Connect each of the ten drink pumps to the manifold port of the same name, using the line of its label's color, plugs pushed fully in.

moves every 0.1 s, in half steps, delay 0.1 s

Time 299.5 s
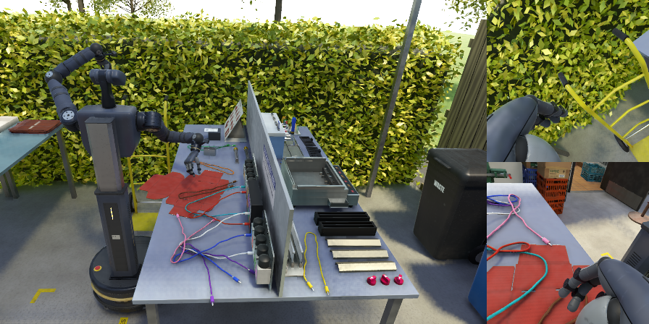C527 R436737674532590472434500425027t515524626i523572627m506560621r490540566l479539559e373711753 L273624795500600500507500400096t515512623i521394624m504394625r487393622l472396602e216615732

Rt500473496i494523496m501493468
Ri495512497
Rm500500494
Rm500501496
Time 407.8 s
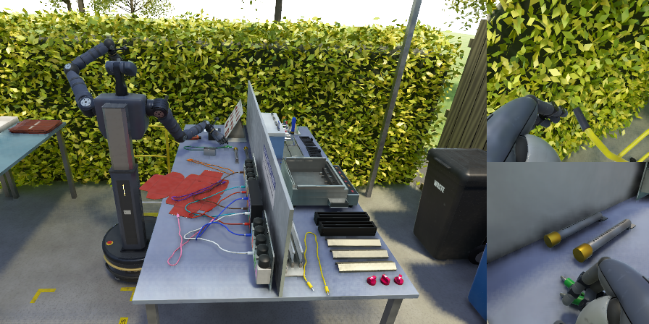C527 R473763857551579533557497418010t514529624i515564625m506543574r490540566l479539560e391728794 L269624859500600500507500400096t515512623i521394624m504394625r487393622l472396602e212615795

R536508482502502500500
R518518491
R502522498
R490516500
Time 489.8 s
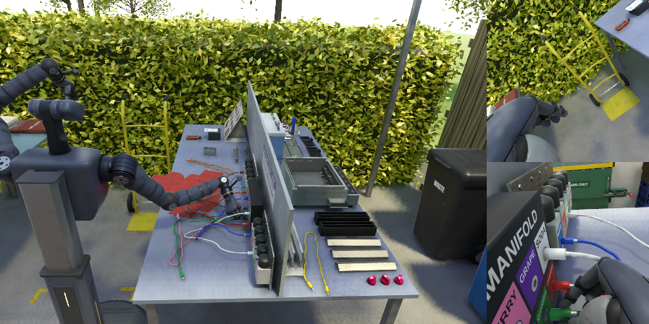C527 R510756591565576493489500401000t508537624i517557626m506546562r490544555l478542550e416725577 L282624647500600500507500400096t515512623i521394624m504394625r487393622l472396602e225616584

R489510502500478502500t498499499i499502500
R490508500500486502500t498498499i500503500
Rt499498499i500502499
Ri500501499
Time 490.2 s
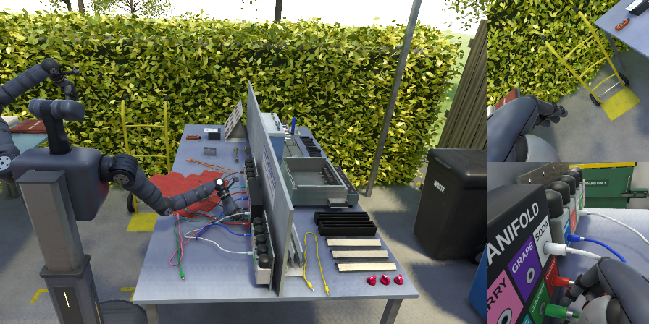C527 R509757591564577500500500400004t507534624i516561626m506546562r490544555l478542550e412730573 L283624647500600500507500400096t515512623i521394624m504394625r487393622l472396602e225616584

hold
hold
hold
Rt508504501i499501500m500498512r500496511l501497509
hold
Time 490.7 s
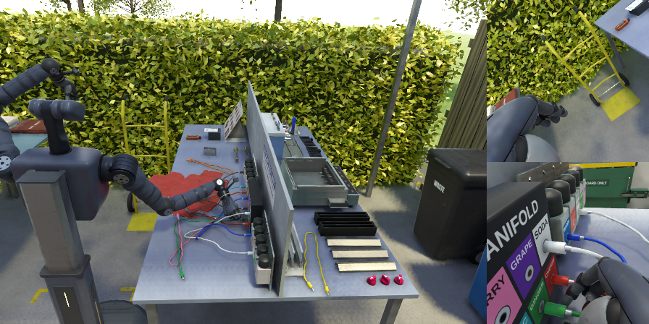C527 R509757592564577500501500400006t507533623i516562625m506545563r490544555l478542551e411730573 L283624647500600500507500400096t515512623i521394624m504394625r487393622l472396602e225616584

Rt506504501i499500500r500498509
Rt502500500
R500498500t503512496i502487496m500500499r500501499l500500499
Rt504525489i504475490m500500497r500500497l500500497
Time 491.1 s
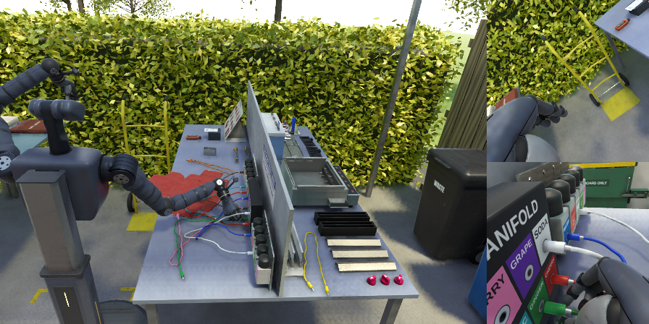C527 R508757592564577500501500400003t514536624i515563626m507544574r490540566l479539559e411730573 L283624647500600500507500400096t515512623i521394624m504394625r487393622l472396602e225616584

Rt505533483i506468484l501500497
Rm500500497r500500497
Rt505531484i506469484m500500497r500500497l501501498
Rm500500497l501500498
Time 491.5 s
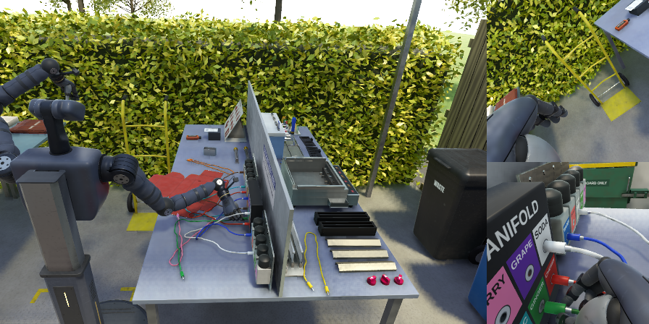C527 R509757592564577500501500400000t514539623i516561625m507544571r490540562l479539556e411730573 L283624647500600500507500400096t515512623i521394624m504394625r487393622l472396602e225616584

R502498500500504500500i506468484m500500497r500500497l500500498
R506498503500514500500t504524489i504474489m500500497l500500498
R509498506500520500500t503517494i503482493m500500497r500501497l500500498
R515498507500520498500i503481493m500500497l500501498
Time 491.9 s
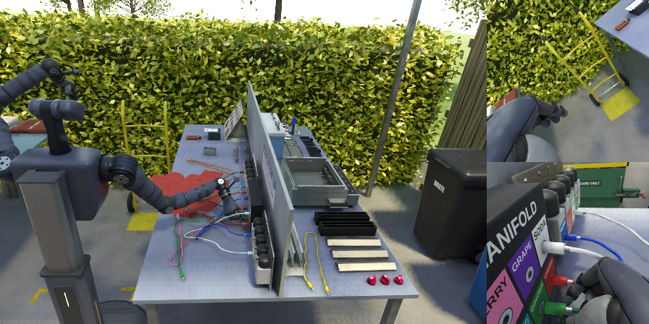C527 R509757592564577497496500400000t514539623i516561625m507544567r490540560l479539554e413729575 L283624647500600500507500400096t515512623i521394624m504394625r487393622l472396602e225616584

R523500508500518498500t504520492i503477491m500500497r500501498l500501498
R531500509500514500500t505523490i503474489r500501498
R533500510500510500500t507525488i505470487m500501498l500501499
R529500511502504498500t508527487i505467484r499501499
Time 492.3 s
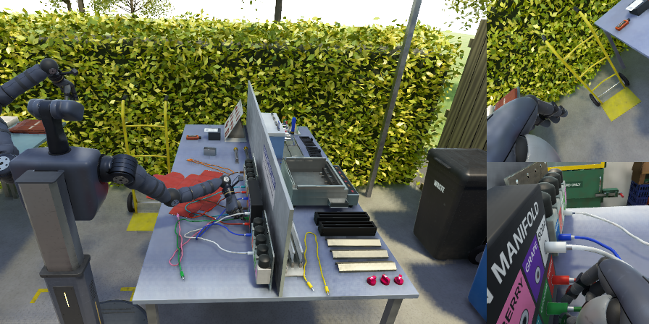C527 R511757593562577487480499402000t511541622i517563626m507544564r490541557l479540551e419722580 L282624647500600500507500400096t515512623i521394624m504394625r487393622l472396602e225616584

R527500511t509527486i505465483r499501499l500501500
hold
Rt510525487r500501499
hold
hold
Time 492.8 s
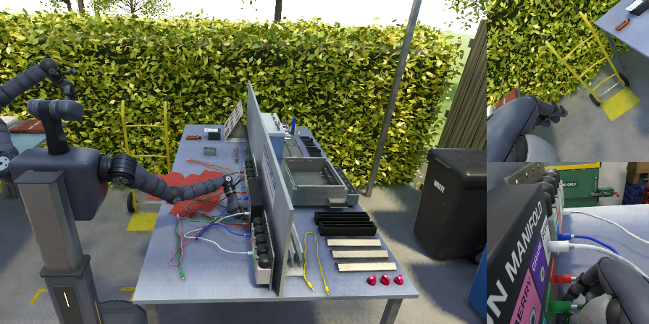C527 R512757594562577486478500402000t508545621i515566626m507545563r490543556l478542551e422719582 L282624647500600500507500400096t515512623i521394624m504394625r487393622l472396602e225616584

R506502499500492498500
R493502493500488498500t510523489i507464484
R493502493
R498502498i506468486
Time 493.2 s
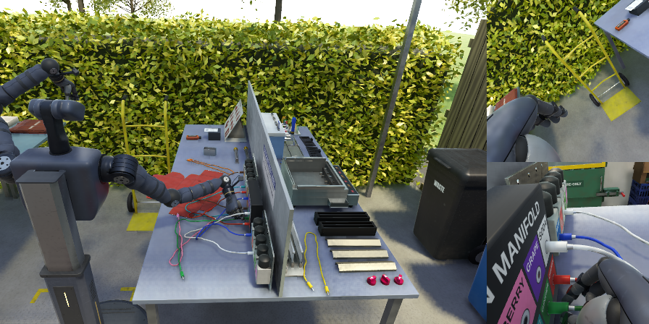C527 R511757593563577489483500401000t511542622i516563626m507545563r490543556l478542551e419722580 L283624647500600500507500400096t515512623i521394624m504394625r487393622l472396602e225616584

R504502503500500500500
R510502504500502500500t506526487i505470486
R510502504t507527486
hold
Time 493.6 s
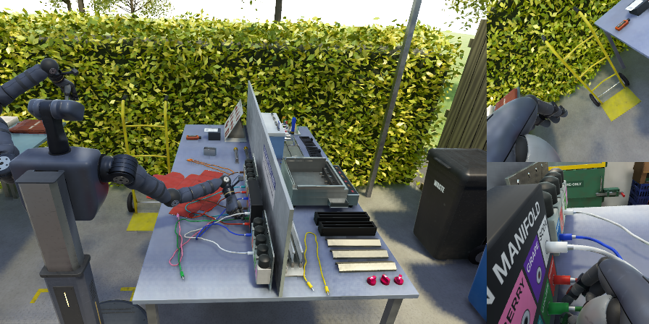C527 R511757593563577488482500402000t510542622i516563626m507545563r490543556l478542551e419722580 L282624647500600500507500400096t515512623i521394624m504394625r487393622l472396602e225615584

R510502502
Rt507525488i504469486
Rt505519492i502476491
R508502499500494498500t502507498i501491498
R505502497500486498500t501500500i501501500
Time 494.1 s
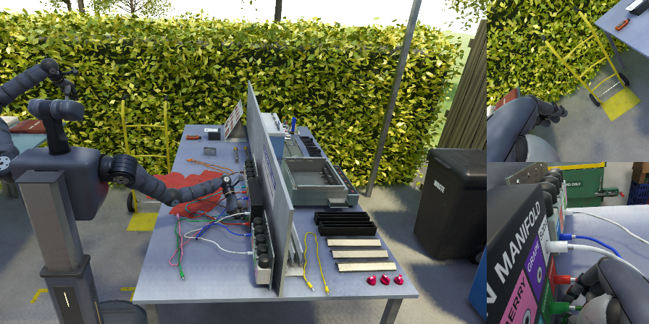C527 R511757593563577488482500402000t509542622i515564626m507545563r490543556l478542551e420721581 L282624647500600500507500400096t515512623i521394624m504394625r487393622l472396602e225616584

R501500494500480500500t501498500i501502500
R500500490500476500500t501497500i501503500
R498500489500478500500t501497500i501504500
R497500491500484500500i501502500
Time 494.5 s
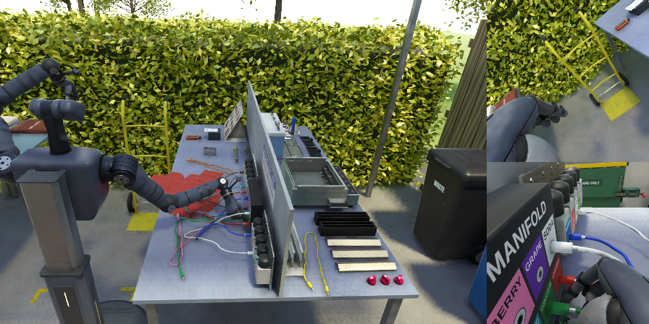C527 R511757593564577497495500400002t509539623i516566626m507545563r490543556l478542551e415727576 L283624647500600500507500400096t515512623i521394624m504394625r487393622l472396602e225616584

R499500494500492500500t501500499i500499500
hold
hold
Rt500503499
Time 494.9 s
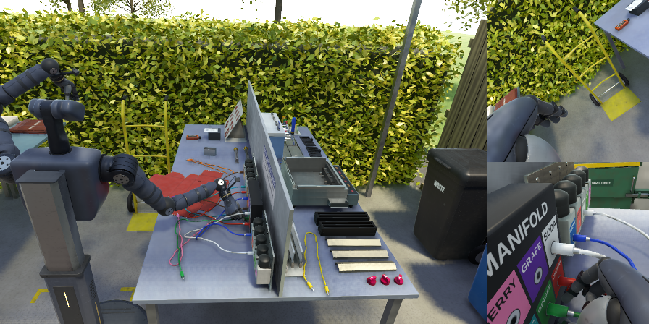C527 R511757592564577502503500400006t510535623i517567626m507545563r490543556l478542551e413730573 L283624647500600500507500400096t515512623i521394624m504394625r487393622l472396602e225616584

R496496499t500503499
R482482501501500504500t500504499
R467466504501500506500
R456452507499498506500t501500500m500500501r500500501l500500501
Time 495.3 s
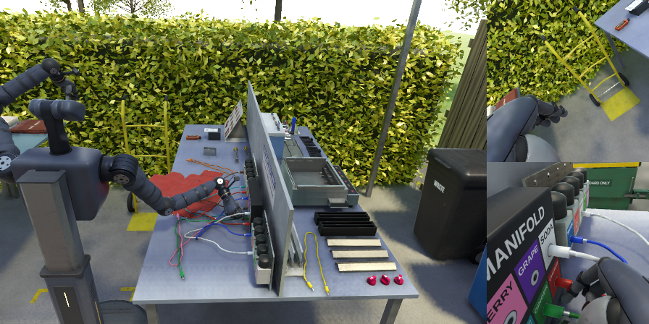C527 R509755592563578502502501400004t510537622i517567626m507545563r490543556l478542551e412730573 L283624647500600500507500400096t515512623i521394624m504394625r487393622l472396602e225616584

R452444508t502494502i499499500m500499505r500498504
R448436505500502500500t503493502i499499499m500498507r500499504l501498505
R445432501500506498500t503493502m500498508r500498507l500499503e461500526
R437434491500510498500i499499499m500498504r500499505l501498506e456498529
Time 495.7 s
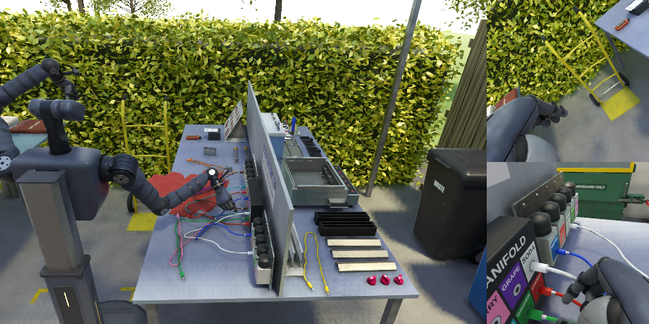C527 R497741593562579502502500400007t513532623i516566626m507543568r490541559l478540554e406731575 L283624647500600500507500400096t515512623i521394624m504394625r487393622l472396602e225616584

R431438478500514500500t502498501m500500502r500500503
R430452457500520500500t501499500m499500502r500500502l501499504e459502515
R436472438500528500500r500500502e442494529
R446492424498534500500e437486538
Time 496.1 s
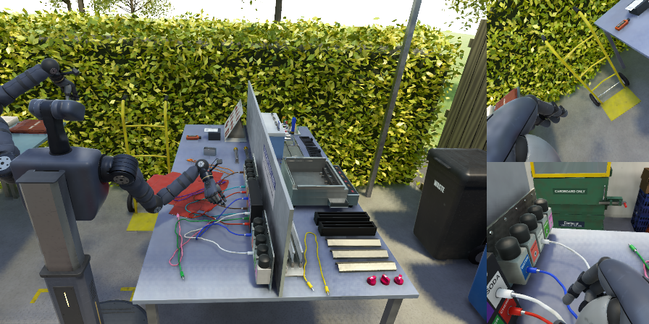C527 R482729585561579495490501401009t515529624i515565625m506542572r490541564l479539559e396732579 L283624647500600500507500400096t515512623i521394624m504394625r487393622l472396602e225616584

R456506415498536500500m500501501e449490524
R459514410498536500500m500501501r500500501e463494514
R461514408498536500500e471492515
R461514410500536500500m500501501e480492511
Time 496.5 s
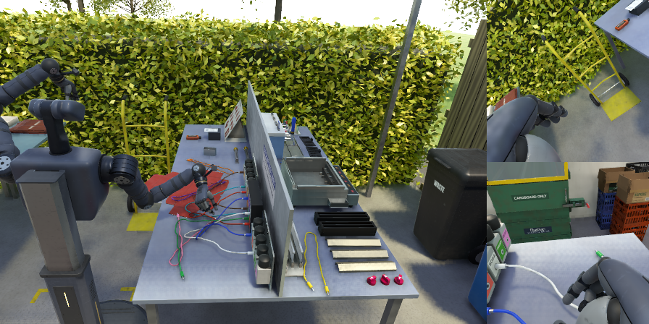C527 R472730566558579479464501407010t515529624i515565625m506543573r490540566l479539560e384730585 L283624647500600500507500400096t515512623i521394624m504394625r487393622l472396602e225616584

R461514410500536500500m500501501e492502497
R461512408498536500500e499502496
R461514410498536502500e502500500
R462520414500536502500e503488517
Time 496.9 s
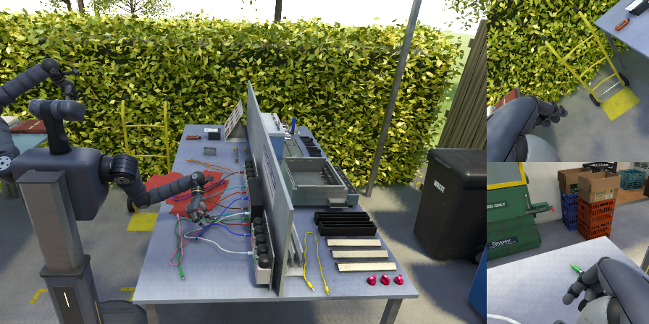C527 R463733545550579464440501420010t515529624i515565625m506543574r490540566l479539560e381729585 L283624647500600500507500400096t515512623i521394624m504394625r487393622l472396602e225616584

R463526419500534500500e505476531
R464538429500532500500e507476532
R468548438500530500500e511486518
R471554442498526500500e513502498
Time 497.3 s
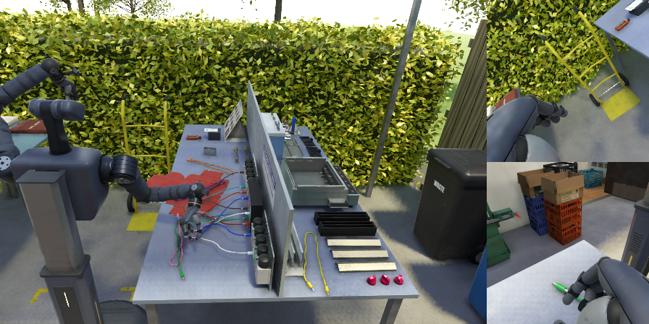C527 R454741527539579452422501437010t515529624i515565625m506543574r490540566l479539560e382726590 L283624647500600500507500400096t515512623i521394624m504394625r487393622l472396602e225616584

R473556445500526500500e513514484
R471556444500526502500e522506492
R471554446500526502500e528496501
R474550453500524500500
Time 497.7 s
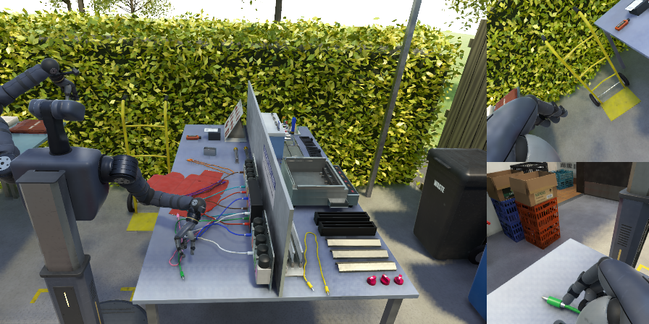C527 R448753514528579445411500454010t515529624i515565625m506543574r490540566l479539560e386727589 L283624647500600500507500400096t515512623i521394624m504394625r487393622l472396602e225616584

R479542460500520500500
R488522476500512500500
hold
R500500500
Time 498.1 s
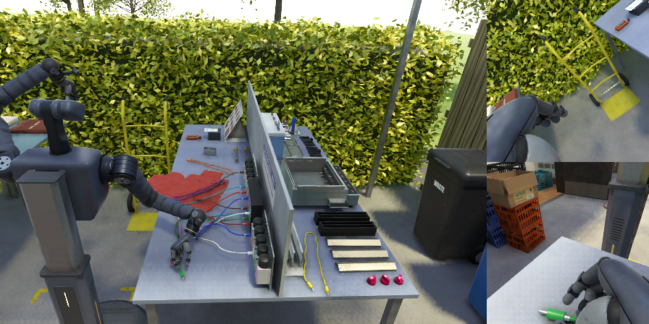C527 R444760507521579442406500466010t515529624i515565625m506543574r490540566l479539560e390728586 L283624647500600500507500400096t515512623i521394624m504394625r487393622l472396602e225616584

hold
R498500498
R495508491502494498500
R491518484503488496500
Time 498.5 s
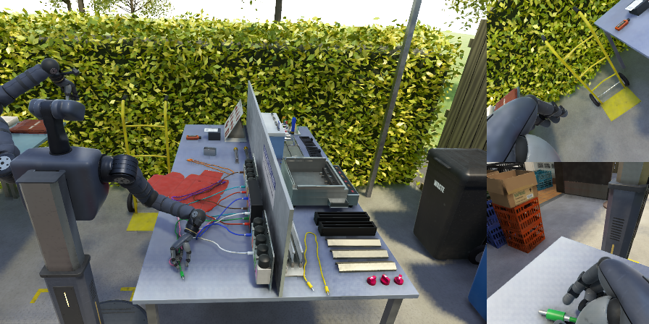C527 R444761507522579442406500465010t515529624i515565625m506543574r490540566l479539560e390728586 L283624647500600500507500400096t515512623i521394624m504394625r487393622l472396602e225616584

R492524486501490496500
R495526495500494498500
R498524500
R500522500
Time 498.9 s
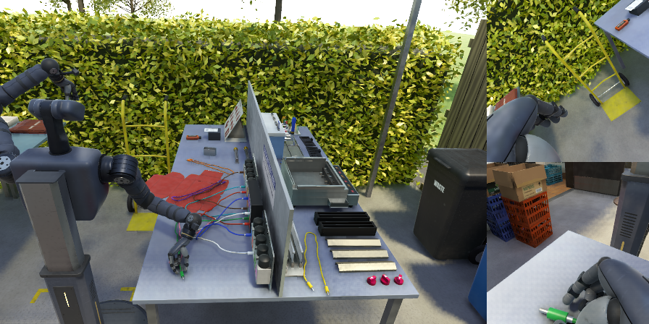C527 R442766505527579445409503459010t515529624i515565625m506543574r490540566l479539560e385730584 L283624647500600500507500400096t515512623i521394624m504394625r487393622l472396602e225616584

R502514500
R500504500
Rt500502500i500498500
Rt501507499i501494499m500500498r500500498l500500498
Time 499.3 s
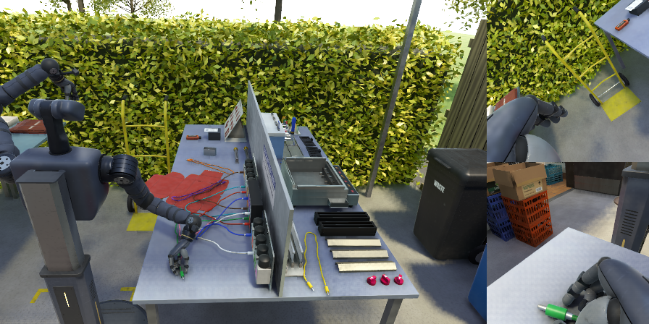C527 R442768504527579444409503459010t515529624i515565625m506543574r490540566l479539560e385730584 L282624647500600500507500400096t515512623i521394624m504394625r487393622l472396602e225615584

Rt501513497i501489497m500500497r500500497
Rt502523492i503479492m500500497l501500497
Rt503530486i505472486m500500497r500500497
Rm500500497r500500497l501501497
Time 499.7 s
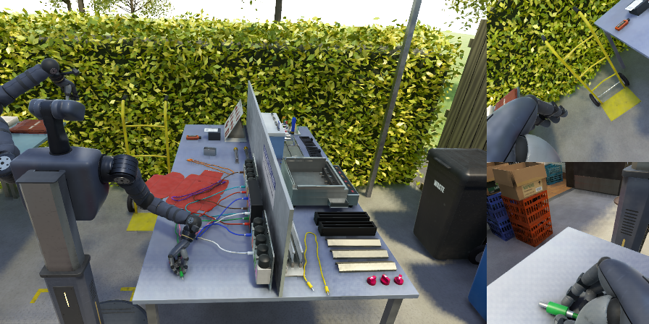C527 R442768505527579445409503459001t516536623i516560624m506543571r490540563l479539557e385730584 L283624647500600500507500400096t515512623i521394624m504394625r487393622l472396602e225616584

Ri506472486m500500497
Rt502521491i504478491m500500497r500500497l500500498
Rt500513495i502486495m500500497l500500498
R502498500t501515494i503484494m500500497r500501497l500500498
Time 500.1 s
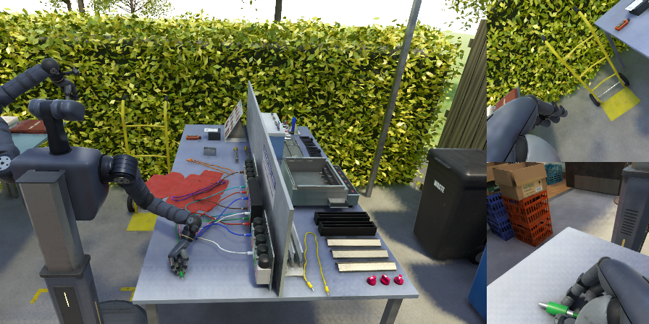C527 R442768505527579445409503459000t516536623i516559624m506544567r490540560l479540554e385730584 L283624647500600500507500400096t515512623i521394624m504394625r487393622l472396602e225616584

R507478497500496500500t502519492i504481492m500500497l500501498
R515454495500492500500t501512496i502488496m500500497r500501497l500501498
R528438493498484502500t501510497m500501498
R539432488496476501500r499501498l500501499
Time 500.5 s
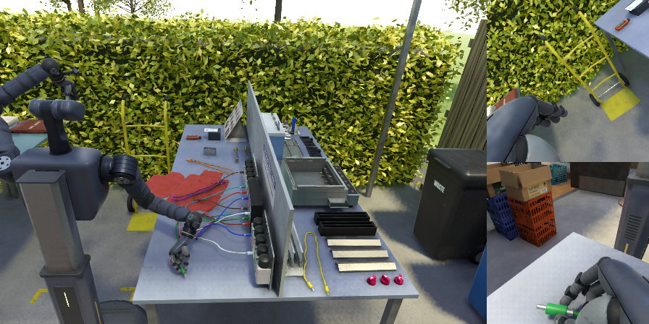C527 R445761504530579446411502455001t515536623i517560624m506544564r490541557l479541552e386730584 L283624647500600500507500400096t515512623i521394624m504394625r487393622l472396602e225616584

R549434488496472501500t501511496m500501499
R555436489496470499500t502513496r499502499
R556440492494468497500
R558444494494466497500t502515495i502486495r500501500
